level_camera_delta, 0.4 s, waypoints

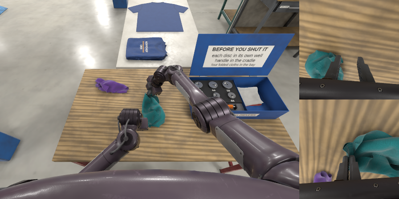R -3 695 512, -31 94 13, 34 23 -91, 2. L -59 648 257, 4 98 20, -100 5 -3, 34. Base. Head 0 56. Camera 748, 0 83 55, 100 0 0

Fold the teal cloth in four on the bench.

R505500496504506530501 L531510532494486498500 B500500500
